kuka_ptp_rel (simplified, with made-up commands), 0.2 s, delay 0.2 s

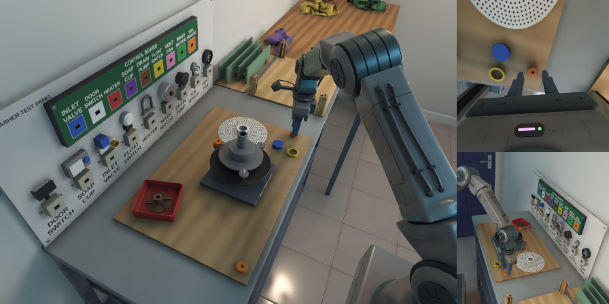R joints 32 53 -24 77 24 55 -83, 486 -449 890, 0 0 -100, 36 -93 0, 38. Torso joints 532. Base. Camera 275 358 1527, 36 -63 -69, -85 -53 4

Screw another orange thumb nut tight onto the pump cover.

PTP_REL {A1 0.07, A2 0.17, A3 0.09, A4 0.11, A5 0.06, A6 -0.29, A7 -0.08}
